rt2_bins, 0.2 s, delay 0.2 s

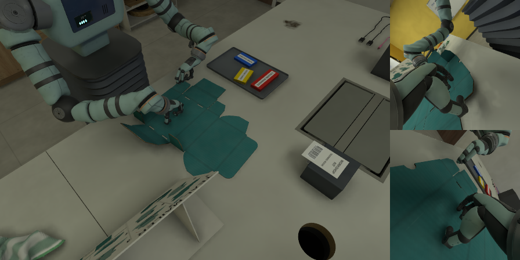R 478 -6 750, 9 1 -100, 0 100 1, 27, tips 13 12 90, 13 66 91, 5 36 62. L 386 151 775, 0 -26 -97, 1 97 -26, 25, tips 13 -14 90, 13 -67 92, 5 -37 62. Base. Camera 954 -413 1470, -41 45 -79, 76 65 -3

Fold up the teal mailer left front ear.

0 128 128 128 128 128 128 155 128 127 128 128 129 128 128 128 128 128 128 116 133 128 128 167 128 128 128 128 128 128 128 128 128 128 128 128
